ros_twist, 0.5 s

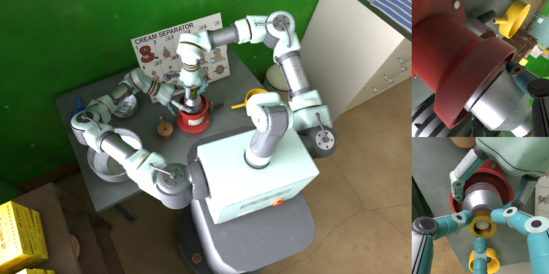R 440 47 208, 1 0 -100, 82 -57 1, 29, tips 0 -19 146, 20 12 146, -22 13 146. L 449 55 122, -39 -78 -49, 67 -60 43, 117, tips 0 46 154, 97 -56 128, -34 -24 149. Base. Camera -196 236 1055, 45 -18 -88, -33 -94 3

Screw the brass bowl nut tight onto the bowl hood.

right_twist: {linear: {x: 0.004, y: 0.000, z: 0.000}, angular: {x: -0.01, y: -0.01, z: -0.63}}
right_gripper: {position: 0.014}
right_thumb: {thumb_x: 0.000, thumb_y: -0.004, thumb_z: 0.002}
right_index: {index_x: 0.006, index_y: 0.003, index_z: 0.002}
right_middle: {middle_x: -0.002, middle_y: 0.003, middle_z: 0.002}
left_twist: {linear: {x: 0.001, y: -0.001, z: -0.004}, angular: {x: 0.00, y: 0.00, z: 0.00}}
left_gripper: {position: 0.102}
left_thumb: {thumb_x: 0.000, thumb_y: -0.012, thumb_z: -0.004}
left_index: {index_x: 0.000, index_y: 0.000, index_z: 0.000}
left_middle: {middle_x: 0.000, middle_y: 0.000, middle_z: 0.000}
cmd_vel: {linear: {x: 0.000, y: 0.000}, angular: {z: 0.000}}
